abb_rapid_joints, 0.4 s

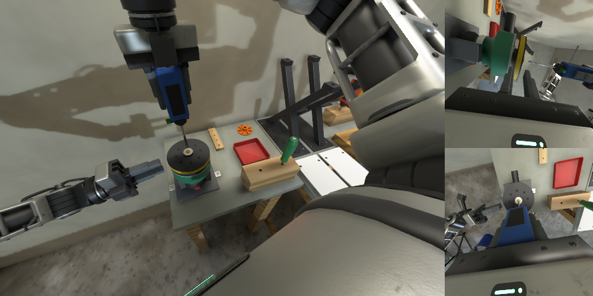R joints 114 30 -88 100 -67 100 -102, 400 -94 335, 0 0 -100, -12 -99 0, 42. L joints 77 42 -115 96 26 43 -51, 402 -2 157, -3 -100 0, 0 0 100, 20. Torso joints 465. Base. Head -30 48. Camera 109 -39 496, 58 -33 -74, -50 -87 0
T_ROB_R: MoveAbsJ [113.7,30.4,-88.0,99.6,-67.0,100.1,-101.6], vmax, fine, tool0;
T_ROB_R: g_MoveTo 41.8;
T_ROB_L: MoveAbsJ [76.8,41.9,-115.3,96.2,26.0,43.2,-50.7], vmax, fine, tool0;
T_ROB_L: g_MoveTo 20.1;
Set_torso [464.5];
Set_base [0.0,0.0,0.0];
Set_head [-29.9,47.9];

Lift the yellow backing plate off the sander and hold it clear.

T_ROB_R: MoveAbsJ [113.3,30.5,-88.1,100.2,-67.4,99.6,-101.1], vmax, fine, tool0;
T_ROB_R: g_MoveTo 31.9;
Set_base [-0.1,0.0,0.0];
